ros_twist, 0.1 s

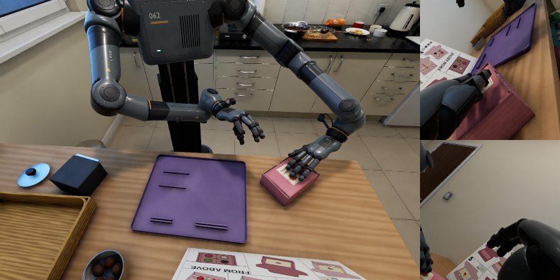R 490 158 1017, 74 24 -63, 60 19 78, 90, tips 17 -6 124, 28 100 125, 6 99 125, -13 40 66. L 581 363 897, 16 -17 -97, -26 94 -20, 25, tips 58 -103 74, 33 -141 98, 6 -147 107, -21 -139 103. Camera 884 -88 1481, -66 18 -73, 27 96 -1

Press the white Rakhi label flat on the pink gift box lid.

right_twist: {linear: {x: 0.000, y: -0.001, z: 0.000}, angular: {x: 0.00, y: 0.00, z: 0.00}}
right_gripper: {position: 0.096}
right_thumb: {thumb_x: 0.000, thumb_y: 0.000, thumb_z: 0.000}
right_index: {index_x: 0.000, index_y: 0.000, index_z: 0.000}
right_middle: {middle_x: 0.000, middle_y: 0.000, middle_z: 0.000}
right_ring: {ring_x: 0.000, ring_y: 0.000, ring_z: 0.000}
left_twist: {linear: {x: -0.007, y: -0.003, z: -0.061}, angular: {x: 0.04, y: -0.10, z: -0.04}}
left_gripper: {position: 0.027}
left_thumb: {thumb_x: 0.000, thumb_y: 0.000, thumb_z: 0.000}
left_index: {index_x: 0.000, index_y: 0.000, index_z: 0.000}
left_middle: {middle_x: 0.000, middle_y: -0.010, middle_z: -0.010}
left_ring: {ring_x: 0.000, ring_y: 0.000, ring_z: 0.000}
